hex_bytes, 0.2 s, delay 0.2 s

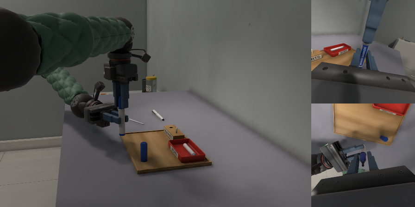R -102 248 923, 2 100 -1, 66 -2 -75, 25. L -104 300 926, 71 0 -71, -71 0 -71, 18. Camera 411, 0 26 97, 100 -1 0

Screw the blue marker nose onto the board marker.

8038048068027FB2CFC5C800800800800800800FFF
